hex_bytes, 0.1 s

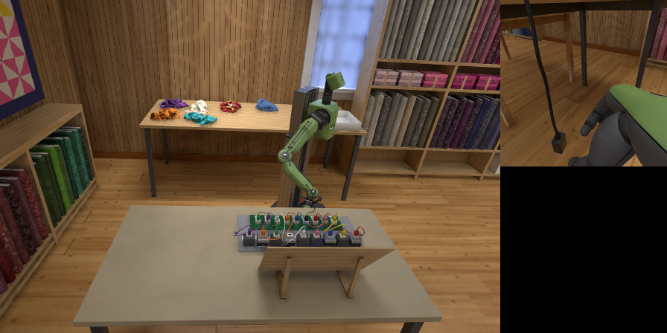R 392 1153 1399, 22 82 -52, -92 0 -39, 18, tips 15 24 124, 15 70 125, 6 43 74, -10 40 66. Base. Camera 1801, 3 47 88, 100 -6 0

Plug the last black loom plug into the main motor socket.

8317FE81C800800800CF5800800800800800800800800800800800800800800800
